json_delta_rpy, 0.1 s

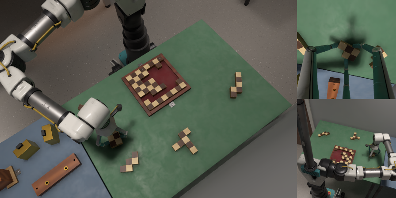R 489 -416 28, 1 0 -100, 97 -24 1, 58, tips 0 -38 200, 27 15 200, -33 18 200. Base. Camera 796 -373 961, -35 17 -92, 57 82 -7

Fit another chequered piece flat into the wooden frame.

{"arm": {"position": {"x": -0.4, "y": 0.2, "z": 6.3}, "grip": 0.25, "thumb": {"thumb_x": 0.0, "thumb_y": -1.0, "thumb_z": -1.0}, "index": {"index_x": -2.7, "index_y": -0.4, "index_z": -0.7}, "middle": {"middle_x": 2.5, "middle_y": -1.1, "middle_z": -0.9}}}
